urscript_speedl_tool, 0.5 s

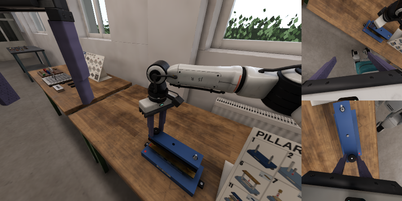R 24 369 325, 0 100 0, -85 0 -53, 41. L -183 99 165, 0 100 0, 100 0 2, 128. Base. Camera 528, 0 55 84, 100 0 0

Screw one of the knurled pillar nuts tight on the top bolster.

speedl(in_tool([0.000, 0.000, 0.000, 0.00, 0.00, -0.28]), a=5) # right
rq_move(253) # right
speedl(in_tool([0.000, 0.000, 0.000, 0.00, 0.00, 0.00]), a=5) # left
rq_move(0) # left
set_base([0.000, 0.000, 0.000])
